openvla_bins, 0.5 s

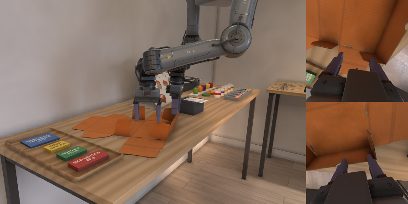R 106 36 1160, -2 97 24, 24 -23 94, 60. L -22 67 1014, 0 97 24, 98 5 -18, 78. Base. Camera 402, 2 -97 -24

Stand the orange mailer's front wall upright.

122 131 130 127 130 127 161 99 104 129 127 132 129 217 128 128 128
